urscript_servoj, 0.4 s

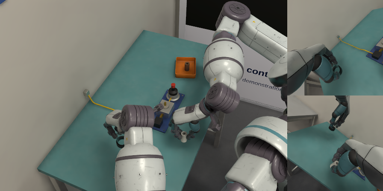R joints 137 0 -83 129 67 -93 98, 402 263 107, 0 0 -100, 86 51 0, 15, tips 22 41 153, 30 75 154, 5 77 154. L joints 4 79 60 134 78 -88 39, 527 458 157, 0 0 -100, -100 -10 0, 31, tips 21 -34 153, 30 -84 154, 6 -86 154. Torso joints 282. Camera -91 823 1133, 54 -42 -73, -65 -75 -5
servoj([2.3984, 0.0071, -1.4549, 2.2556, 1.1610, -1.6286, 1.7084]) # right
rq_move(223) # right
set_thumb([0.022, 0.041, 0.153]) # right
set_index([0.030, 0.075, 0.154]) # right
set_middle([0.005, 0.077, 0.154]) # right
servoj([0.0719, 1.3791, 1.0438, 2.3399, 1.3581, -1.5330, 0.6842]) # left
rq_move(188) # left
set_thumb([0.021, -0.034, 0.153]) # left
set_index([0.030, -0.084, 0.154]) # left
set_middle([0.006, -0.086, 0.154]) # left
set_torso([0.282])

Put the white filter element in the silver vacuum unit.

servoj([2.3567, 0.1942, -1.4479, 2.2281, 1.1519, -1.4450, 1.3595]) # right
rq_move(255) # right
set_thumb([0.022, 0.048, 0.151]) # right
set_index([0.030, 0.071, 0.153]) # right
set_middle([0.006, 0.074, 0.153]) # right
servoj([0.0586, 1.5375, 0.9829, 2.3958, 1.3490, -1.4635, 0.8943]) # left
rq_move(221) # left
set_thumb([0.023, -0.056, 0.147]) # left
set_index([0.029, -0.072, 0.151]) # left
set_middle([0.006, -0.077, 0.151]) # left
